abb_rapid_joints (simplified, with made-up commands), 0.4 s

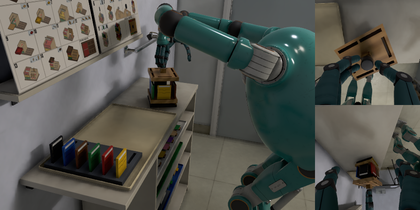R joints 101 59 -55 55 116 -96 -172, 619 -221 173, -14 55 -82, -97 -23 1, 126, tips 0 -75 146, 12 74 147, -12 74 147. L joints 131 41 -87 75 -71 89 -21, 563 22 203, 0 -1 -100, 14 -99 1, 33, tips 0 26 146, 12 -25 147, -12 -25 146. Torso joints 384. Base. Camera -140 1273 611, 46 -79 -40, -86 -51 3
T_ROB_R: MoveAbsJ [100.7,59.5,-55.3,54.7,116.2,-95.8,-171.9], v10, fine, tool0;
T_ROB_R: g_MoveTo 126.1;
T_ROB_R: Set_thumb [0.0,-74.9,145.6];
T_ROB_R: Set_index [11.5,73.6,146.7];
T_ROB_R: Set_middle [-11.5,73.6,146.7];
T_ROB_L: MoveAbsJ [130.6,40.7,-86.8,74.5,-71.1,88.6,-21.1], v10, fine, tool0;
T_ROB_L: g_MoveTo 33.5;
T_ROB_L: Set_thumb [0.0,25.6,145.7];
T_ROB_L: Set_index [11.5,-24.9,146.8];
T_ROB_L: Set_middle [-11.5,-25.0,146.5];
Set_torso [383.9];
Set_base [0.0,0.0,0.0];

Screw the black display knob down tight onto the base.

T_ROB_R: MoveAbsJ [100.6,59.4,-55.3,54.6,116.2,-95.8,-172.0], v10, fine, tool0;
T_ROB_L: MoveAbsJ [133.1,40.5,-91.3,74.4,-68.2,86.2,24.0], v50, fine, tool0;
T_ROB_L: g_MoveTo 23.2;
T_ROB_L: Set_thumb [0.0,19.6,145.7];
T_ROB_L: Set_index [11.5,-19.9,146.8];
T_ROB_L: Set_middle [-11.5,-20.0,146.4];
Set_base [-0.1,0.1,0.0];
